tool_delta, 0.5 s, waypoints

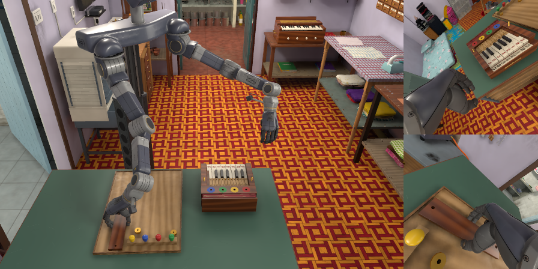R -338 1042 886, 0 100 0, -100 0 -5, 48, tips 15 13 125, 24 76 125, 6 76 125, -10 41 65, -22 39 59. L 292 899 1282, -7 99 12, 3 -12 99, 20, tips 15 -29 124, 21 -64 125, 4 -64 126, -12 -65 122, -28 -67 109. Base. Camera 1890, 0 56 83, 100 0 0

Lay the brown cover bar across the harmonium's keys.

R500500486500500500483t502531493i498484497m499485496r500500495l501501496 L500501500500500500499t500499500i500500501m500500500r500500500l500500500 B500499500
